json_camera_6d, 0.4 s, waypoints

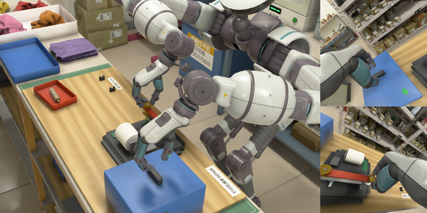R -48 -16 1468, -4 81 58, -98 9 -19, 13, tips 15 39 152, 24 81 154, 6 63 150. L -14 150 1124, -3 82 57, 87 -26 42, 42, tips 21 -26 153, 30 -89 154, 6 -89 154. Base. Camera 1815, 3 -82 -57
{"right": {"position": [-0.048, -0.016, 1.468], "rotation": [0.209, 0.579, -0.788, -0.977, 0.093, -0.190], "gripper": 0.013, "thumb": [0.015, 0.039, 0.152], "index": [0.024, 0.081, 0.154], "middle": [0.006, 0.063, 0.150]}, "left": {"position": [-0.014, 0.150, 1.124], "rotation": [-0.494, -0.509, 0.705, 0.869, -0.257, 0.423], "gripper": 0.042, "thumb": [0.021, -0.026, 0.153], "index": [0.030, -0.089, 0.154], "middle": [0.006, -0.089, 0.154]}, "base": [0.000, 0.000, 0.000]}

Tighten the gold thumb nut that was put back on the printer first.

{"right": {"position": [-0.048, -0.014, 1.463], "rotation": [0.631, 0.469, -0.618, -0.775, 0.345, -0.529], "gripper": 0.042, "thumb": [0.021, 0.028, 0.153], "index": [0.028, 0.092, 0.154], "middle": [0.007, 0.092, 0.154]}, "left": {"position": [-0.015, 0.152, 1.123], "rotation": [-0.494, -0.510, 0.704, 0.869, -0.258, 0.422], "gripper": 0.043, "thumb": [0.022, -0.026, 0.153], "index": [0.030, -0.090, 0.154], "middle": [0.005, -0.090, 0.154]}, "base": [0.000, 0.000, 0.001]}
